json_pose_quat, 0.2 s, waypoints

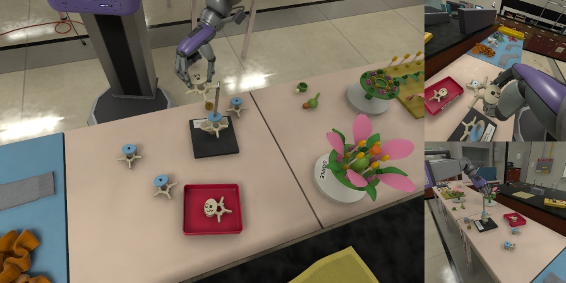R 552 461 1082, 38 15 -91, 34 -94 0, 40, tips 16 15 122, 24 70 123, 7 70 123, -8 28 64, -17 31 56. Base. Camera 1023 482 1551, -51 4 -86, -1 100 6
{"arm": {"position": [0.552, 0.461, 1.082], "rotation": [0.039, -0.963, -0.170, -0.206], "gripper": 0.040, "thumb": [0.016, 0.015, 0.122], "index": [0.024, 0.070, 0.123], "middle": [0.007, 0.070, 0.123], "ring": [-0.008, 0.028, 0.064], "little": [-0.017, 0.031, 0.056]}, "base": [0.000, 0.000, 0.000]}

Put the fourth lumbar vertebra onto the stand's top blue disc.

{"arm": {"position": [0.538, 0.505, 1.096], "rotation": [0.025, -0.973, -0.096, -0.208], "gripper": 0.025, "thumb": [0.017, 0.033, 0.118], "index": [0.023, 0.061, 0.122], "middle": [0.006, 0.060, 0.120], "ring": [-0.008, 0.028, 0.063], "little": [-0.016, 0.031, 0.057]}}
